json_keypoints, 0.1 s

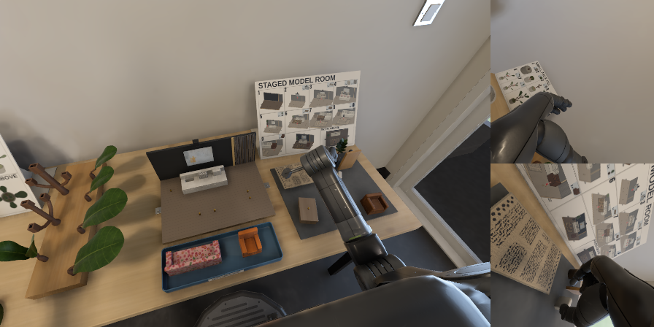R 450 -419 53, -15 -54 -83, 96 -27 0, 22, tips 15 22 124, 15 73 125, 6 44 74, -10 40 66, -21 39 60. L 248 484 378, 81 -57 13, -57 -82 -4, 96, tips 15 12 123, 21 -106 124, 4 -106 125, -13 -107 122, -28 -104 102. Base. Head -14 50. Camera 64 -18 664, 62 -16 -77, -25 -97 0
{"right": {"points": [468.7, -354.0, 151.8, 430.1, -413.7, 52.9, 470.1, -424.8, 52.7], "thumb": [15.3, 21.6, 123.9], "index": [15.0, 72.7, 125.2], "middle": [6.1, 43.6, 73.9], "ring": [-9.9, 39.9, 65.7], "little": [-21.4, 38.9, 59.5]}, "left": {"points": [150.5, 552.4, 362.4, 215.3, 436.7, 375.5, 281.1, 532.1, 379.6], "thumb": [15.1, 12.0, 123.1], "index": [21.1, -105.6, 124.2], "middle": [4.0, -106.2, 125.3], "ring": [-12.6, -106.9, 121.5], "little": [-28.1, -104.4, 102.2]}, "base": [0.0, 0.0, 0.000], "head": [-0.250, 0.879]}

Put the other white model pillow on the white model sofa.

{"right": {"points": [471.6, -393.3, 149.4, 423.6, -446.6, 51.0, 461.2, -464.2, 50.9], "thumb": [15.2, 21.7, 123.9], "index": [14.9, 71.5, 125.1], "middle": [6.0, 43.7, 74.2], "ring": [-9.9, 40.0, 65.9], "little": [-21.3, 39.0, 59.9]}, "left": {"points": [150.4, 552.4, 362.5, 215.1, 436.7, 375.5, 281.0, 532.1, 379.6]}, "base": [0.0, 0.1, 0.000]}
